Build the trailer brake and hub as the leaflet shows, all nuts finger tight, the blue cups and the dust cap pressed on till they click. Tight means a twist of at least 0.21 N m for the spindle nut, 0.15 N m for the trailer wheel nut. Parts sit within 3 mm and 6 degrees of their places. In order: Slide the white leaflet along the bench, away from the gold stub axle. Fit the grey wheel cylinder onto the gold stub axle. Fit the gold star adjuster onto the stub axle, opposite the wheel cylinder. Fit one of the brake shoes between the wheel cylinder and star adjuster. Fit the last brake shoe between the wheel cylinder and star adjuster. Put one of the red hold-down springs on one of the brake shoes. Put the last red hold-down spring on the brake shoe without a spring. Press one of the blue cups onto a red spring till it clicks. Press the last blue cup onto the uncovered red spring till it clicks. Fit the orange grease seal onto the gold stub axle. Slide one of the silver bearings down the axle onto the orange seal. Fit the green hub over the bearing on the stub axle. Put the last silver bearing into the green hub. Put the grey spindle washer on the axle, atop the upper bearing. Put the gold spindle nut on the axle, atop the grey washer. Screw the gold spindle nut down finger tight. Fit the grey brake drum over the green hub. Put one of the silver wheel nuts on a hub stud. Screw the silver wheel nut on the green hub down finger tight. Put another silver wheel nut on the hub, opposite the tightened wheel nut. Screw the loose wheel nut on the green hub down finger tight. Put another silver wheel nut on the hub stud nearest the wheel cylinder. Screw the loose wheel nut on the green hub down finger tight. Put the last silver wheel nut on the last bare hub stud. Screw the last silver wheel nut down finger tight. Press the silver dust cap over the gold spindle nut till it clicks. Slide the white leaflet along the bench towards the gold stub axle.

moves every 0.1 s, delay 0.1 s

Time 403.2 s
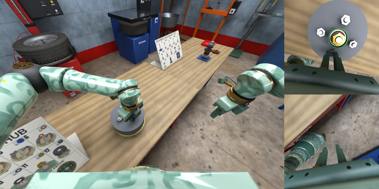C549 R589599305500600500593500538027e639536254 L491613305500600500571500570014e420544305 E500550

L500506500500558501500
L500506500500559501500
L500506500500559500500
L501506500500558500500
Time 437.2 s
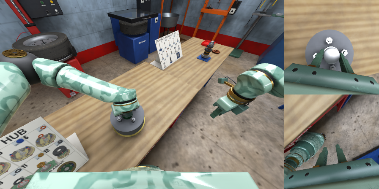C549 R589599305500600500593500538027e639535254 L481610315486593534591499541049e421537305 E500550

L500501501
hold
hold
L499502499
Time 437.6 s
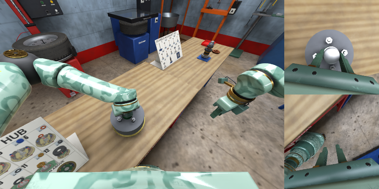C549 R589599305500600500593500538027e639535254 L481610315486593534591499541049e421537305 E500550

L499505499
L500507500
L500509500
L499509500
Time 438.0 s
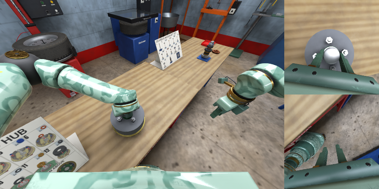C549 R589599306500600500593500538027e639535254 L481611315486593535591499541049e421537306 E500550

L499508500
L499505500
L499502500
L499499500
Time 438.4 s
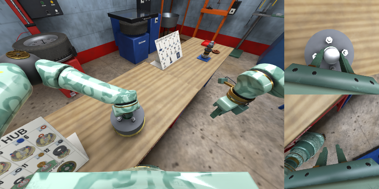C549 R589600305500600500593500538027e639535254 L481611315485592535591499541049e421537306 E500550

L499497500
L499496500
hold
hold
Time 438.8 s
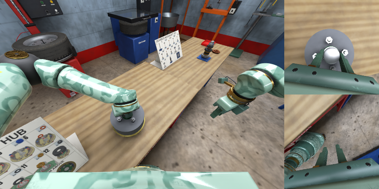C549 R589599305500600500593500538027e639535254 L481611315486593534591499541049e421537305 E500550

L499496500500500500510
L499496500500500500509
hold
hold
L500495500
